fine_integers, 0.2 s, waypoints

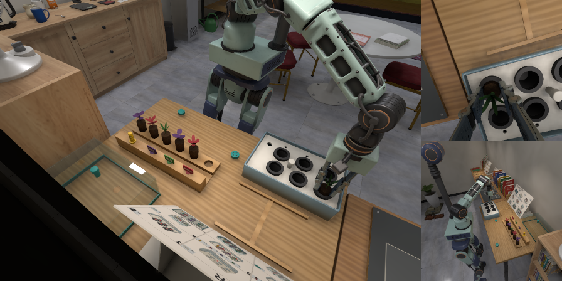R 319 565 97, 0 3 -100, 14 -99 -3, 34. Camera 812 505 644, -53 -43 -73, -65 76 3
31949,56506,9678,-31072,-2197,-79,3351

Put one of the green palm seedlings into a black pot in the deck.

31949,56508,9478,-31071,-2199,-79,5671
